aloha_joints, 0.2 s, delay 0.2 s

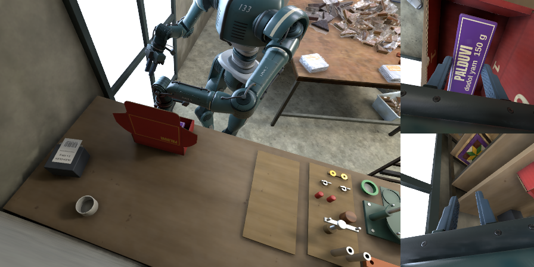R joints 1 32 -16 131 19 -92 32, 406 -237 137, 49 1 -87, 0 100 1, 30. L joints 69 20 -84 80 70 -88 7, 492 81 114, -1 5 -100, 79 61 2, 52. Torso joints 485. Base. Camera 762 599 878, -38 -42 -83, -80 60 6
[1.198, 0.357, -1.464, 1.402, 1.219, -1.534, 0.123, 0.47, 0.019, 0.566, -0.274, 2.285, 0.338, -1.610, 0.561, 0.27, 0.485, 0.000, 0.000, 0.000]

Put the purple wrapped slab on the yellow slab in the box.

[1.130, 0.330, -1.490, 1.321, 1.167, -1.455, 0.089, 0.43, 0.018, 0.567, -0.273, 2.286, 0.339, -1.609, 0.562, 0.27, 0.485, 0.000, 0.000, 0.000]
